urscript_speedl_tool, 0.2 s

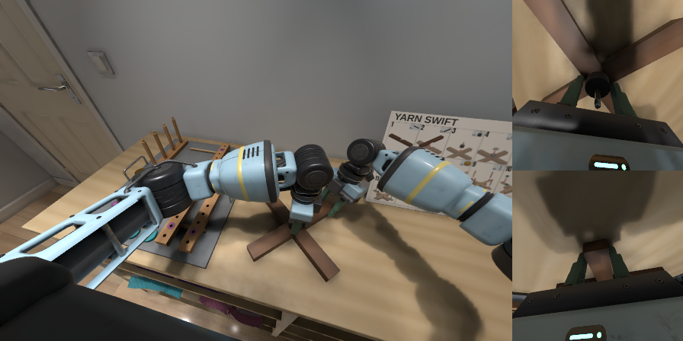R 227 466 327, -29 94 -16, 51 1 -86, 40. L 113 440 261, 0 100 0, 25 0 97, 50. Base. Head 14 43. Camera 489, 0 68 73, 100 0 0

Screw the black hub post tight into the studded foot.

speedl(in_tool([0.000, 0.000, 0.000, 0.00, 0.00, 0.00]), a=5) # right
rq_move(165) # right
speedl(in_tool([0.002, -0.001, -0.002, 0.00, 0.00, 0.02]), a=5) # left
rq_move(152) # left
set_base([0.000, 0.000, 0.00])
set_head([0.00, 0.00])
